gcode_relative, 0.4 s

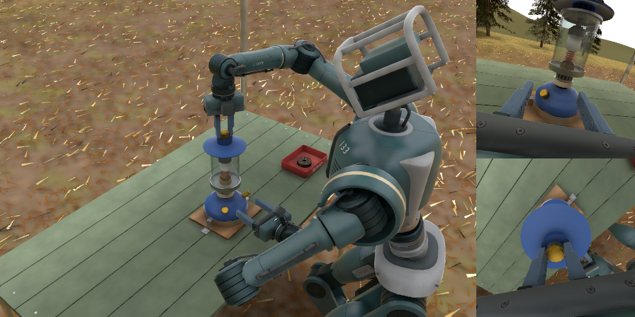R 491 -52 327, -1 1 -100, -76 -65 0, 27. L 376 32 131, 91 -41 0, -41 -91 0, 70. Base. Camera 16 1013 1015, 31 -77 -56, -93 -37 0

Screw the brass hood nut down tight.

T1 G91 G1 X0.0 Y0.1 Z-0.1 A-0.2 B0.2 C-46.1 S0.0
